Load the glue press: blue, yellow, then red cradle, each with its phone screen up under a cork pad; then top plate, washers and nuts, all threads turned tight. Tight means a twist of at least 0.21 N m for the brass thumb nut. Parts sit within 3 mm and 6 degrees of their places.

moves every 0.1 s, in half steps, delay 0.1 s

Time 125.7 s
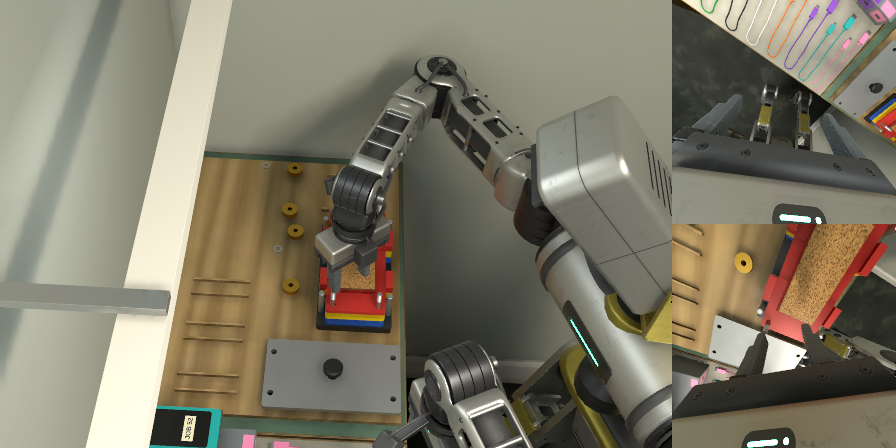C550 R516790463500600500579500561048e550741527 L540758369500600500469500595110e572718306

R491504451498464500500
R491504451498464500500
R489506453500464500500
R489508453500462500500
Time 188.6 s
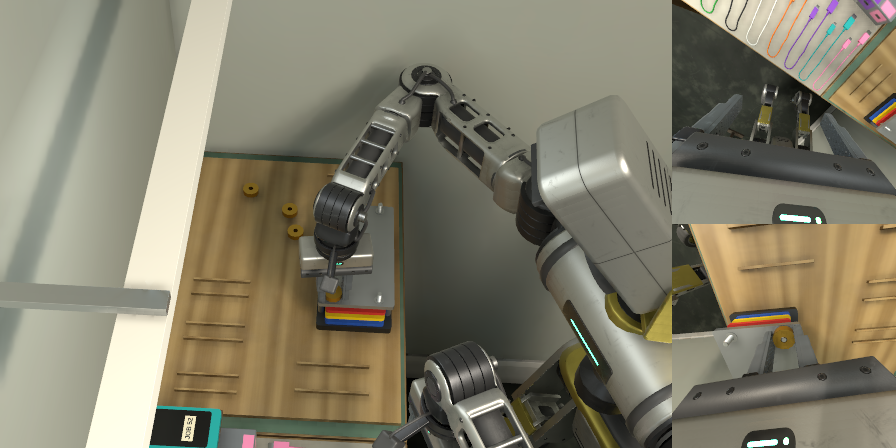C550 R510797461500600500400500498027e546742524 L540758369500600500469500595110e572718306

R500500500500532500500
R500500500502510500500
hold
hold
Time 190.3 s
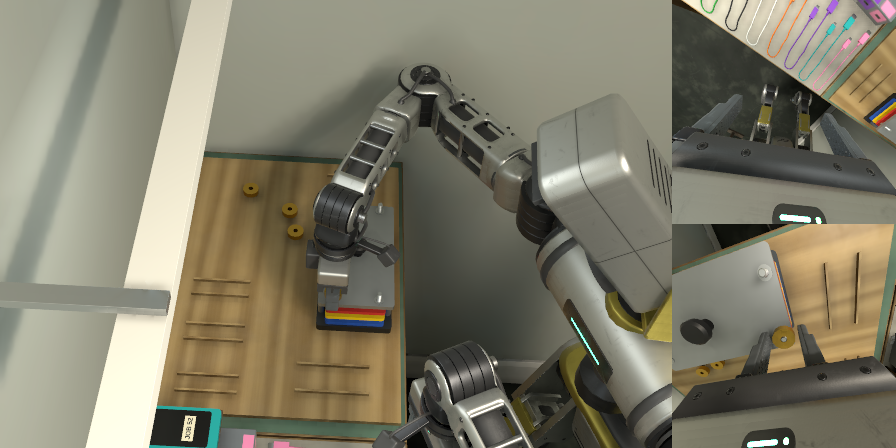C550 R510797461500600500502500400038e546742524 L540758369500600500469500595110e572717306

R500500500498390500500
R500500500498390500500
R500500500500392500500e498496500
R500500500500392500500
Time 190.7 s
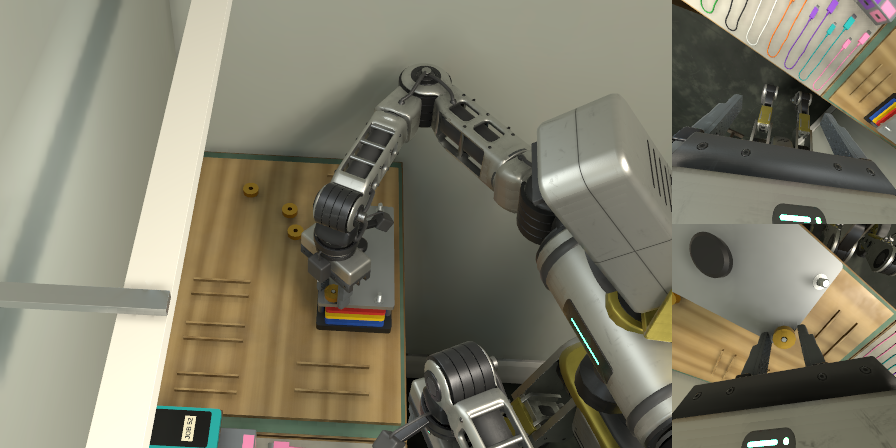C550 R510797461500600500576500434038e546743524 L540758369500600500469500595110e572717306

R500498500500392500500
R502500500500392500500
R500500500500392498500
R500500500500392498500
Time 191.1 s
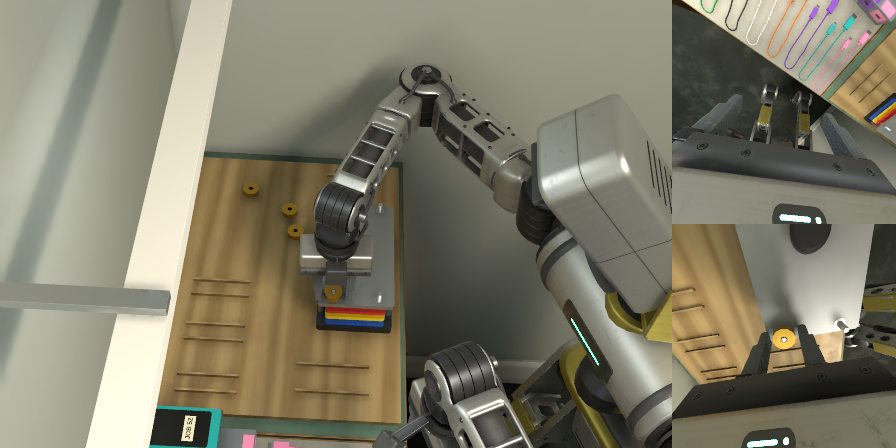C550 R511797461500600500599500511038e546742524 L540758369500600500469500595110e572718306

R500500500500392500500
R500500500500392500500e498494500
R500500500500392500500
R500500500500392500500
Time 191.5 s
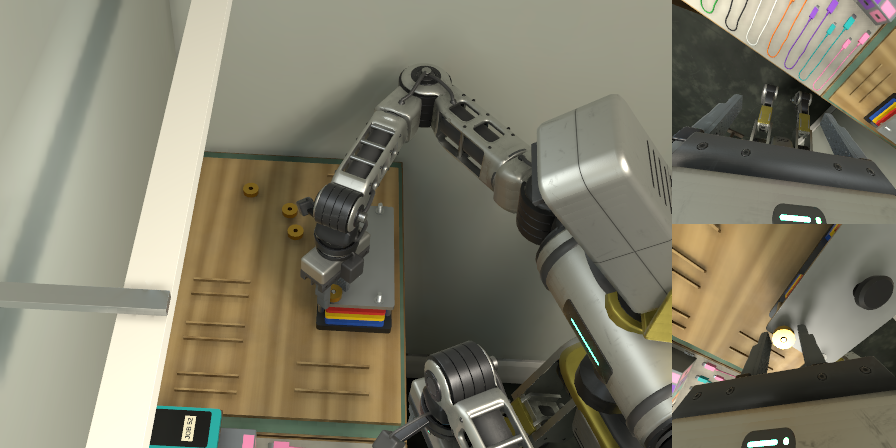C550 R511797461500600500559500581038e546742524 L540758369500600500469500595110e572717306

R500500500500392500500
R500500500500392500500
R500500500500392500500
R500500500500394500500
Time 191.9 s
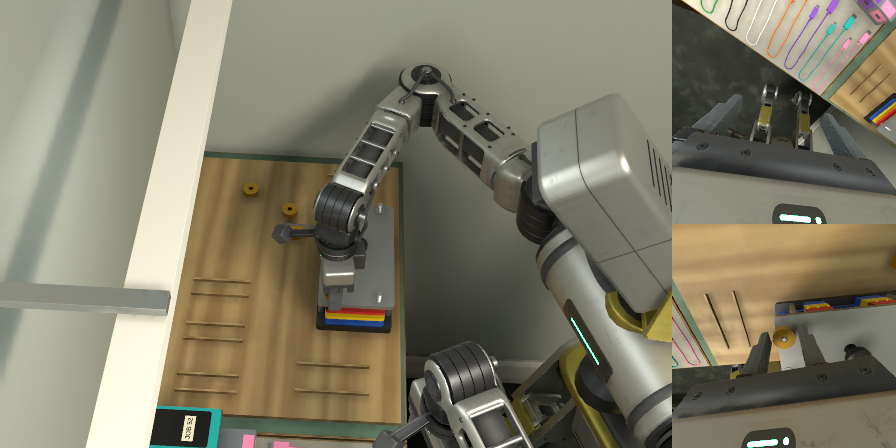C550 R510797461500600500481500598038e546742524 L540758369500600500469500595110e572717306

R500500500500414500500
R500500500500444500462
R500500500500490500500
R500500500500536500500e498494500
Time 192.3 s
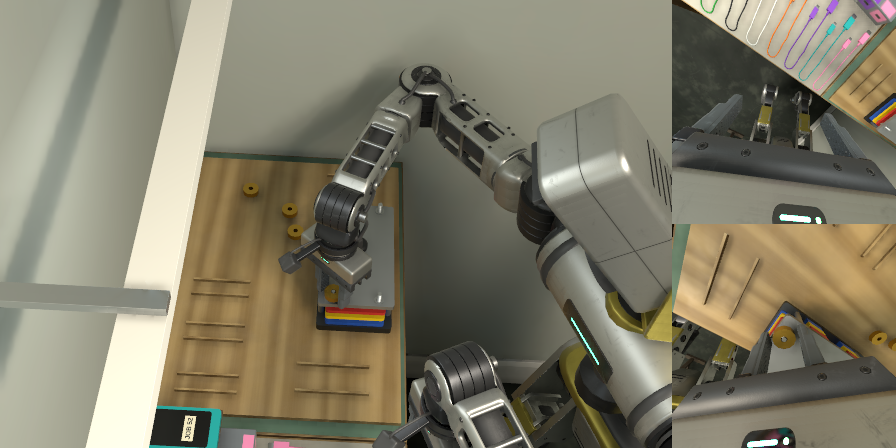C550 R510797461500600500426500568028e546743524 L540758369500600500469500595110e572717306

R500500500500574500500
R500500500500598500500
R500500500500608500500
R500500500500608500500
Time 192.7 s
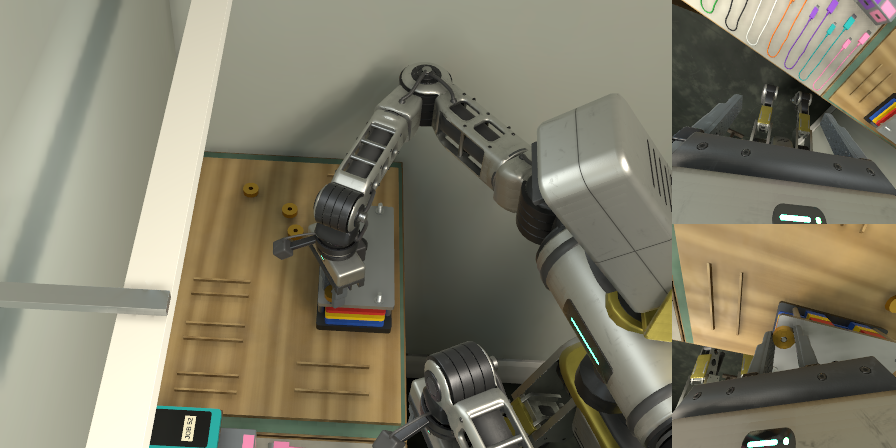C550 R510797461500600500467500594027e546742524 L540758369500600500469500595110e572717306

R500500500500608500500
R500500500500608500500
R500500500500608500500e498496500
R500500500500608500500
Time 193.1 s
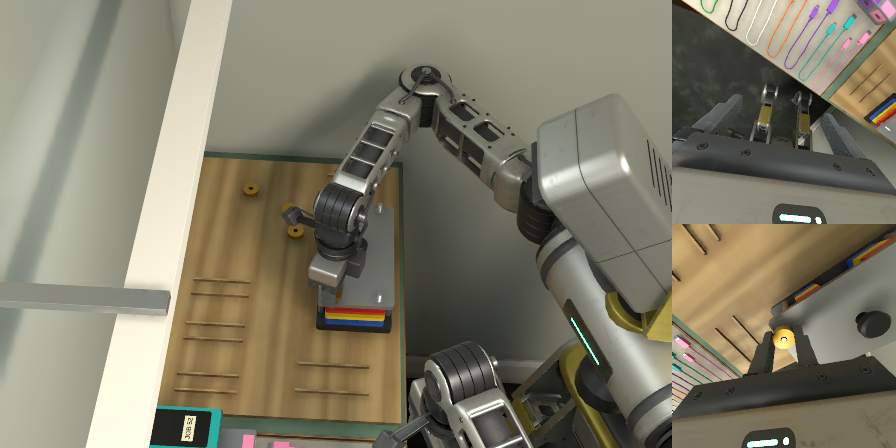C550 R510797461500600500547500588027e546743524 L540758369500600500469500595110e572717306

R500500500500610500500
R500500500500610500500
R500500500500608500500
R500500500500608500500
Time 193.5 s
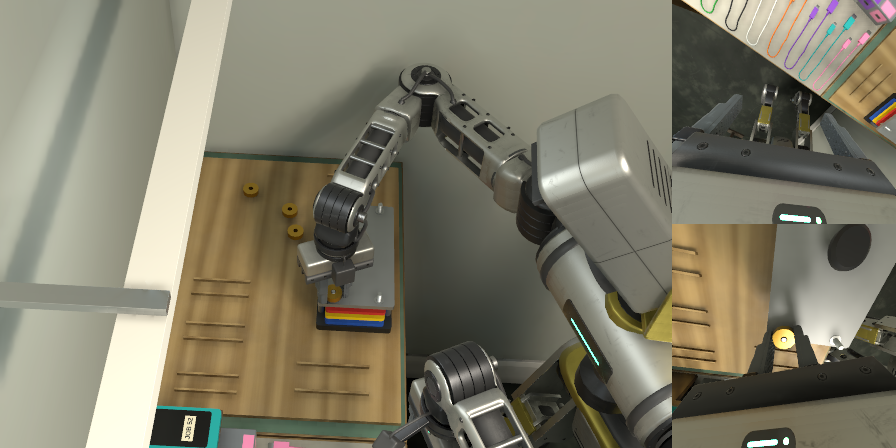C550 R510797461500600500597500525027e546742524 L540758369500600500469500595110e572718306

R500500500502608500500e498494500 Le500500502
R500500500502608500500
R500500500500608500500
R500500500500608500500
